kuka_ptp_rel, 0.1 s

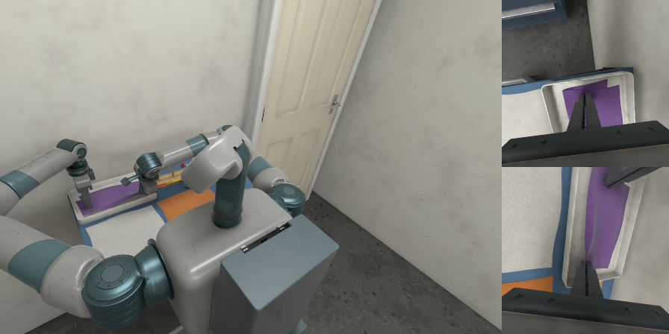R joints 90 15 -95 110 -122 88 6, 631 16 834, 50 0 -87, 87 1 50, 3. L joints 87 36 -88 89 87 -91 -37, 671 217 818, 0 0 -100, 100 1 0, 4. Torso joints 579. Base. Camera -258 259 1620, 59 -57 -57, -62 -77 14

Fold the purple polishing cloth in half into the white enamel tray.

R: GRIP(1.6)
L: PTP_REL {A1 -0.01, A2 0.21, A3 0.02, A4 0.43, A5 -0.01, A6 -0.02, A7 0.22}
L: GRIP(7.0)
